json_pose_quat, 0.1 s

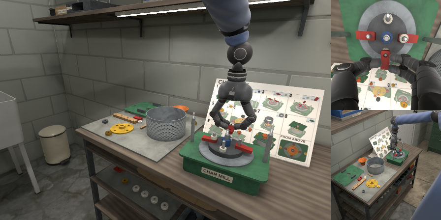R 935 -449 138, 2 -1 -100, -33 94 -2, 15, tips 0 -21 159, 15 17 161, -15 17 160. Base. Camera 351 -758 433, 61 71 -35, 76 -65 1
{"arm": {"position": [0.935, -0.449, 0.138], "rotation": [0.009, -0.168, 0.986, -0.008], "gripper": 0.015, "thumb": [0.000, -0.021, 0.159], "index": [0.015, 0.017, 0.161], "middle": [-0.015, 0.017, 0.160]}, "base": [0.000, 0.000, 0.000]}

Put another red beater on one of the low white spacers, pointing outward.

{"arm": {"position": [0.936, -0.449, 0.128], "rotation": [0.010, -0.168, 0.986, -0.008], "gripper": 0.000, "thumb": [0.000, -0.014, 0.156], "index": [0.015, 0.012, 0.158], "middle": [-0.015, 0.011, 0.157]}}
